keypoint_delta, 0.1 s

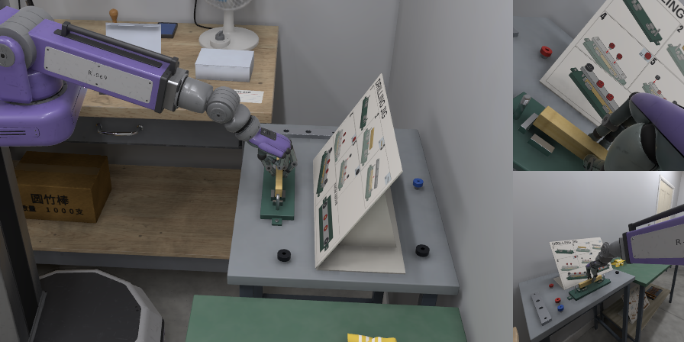R 65 949 1384, 11 99 0, 99 -11 -7, 11, tips 15 35 121, 24 61 123, 6 62 122, -8 28 65, -16 31 57. Base. Camera 1844, 1 57 82, 100 -1 0

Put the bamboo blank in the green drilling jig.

R501501501510498498488501499t503518493i498493498m500494498r500500498l500500501
